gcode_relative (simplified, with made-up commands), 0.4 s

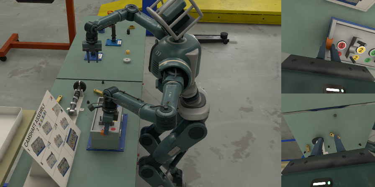R 499 -201 192, 0 0 -100, -99 -13 0, 38. L 353 365 120, 14 4 -99, 1 -100 -4, 16. Base. Camera 155 1717 1229, 2 -84 -55, -100 -4 2

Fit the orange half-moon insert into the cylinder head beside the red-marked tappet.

T2 G91 G1 X-0.9 Y-0.6 Z10.8 A0.1 B-0.1 C-0.3 S31.4
M100 (base) 0.3 0.1 0.0
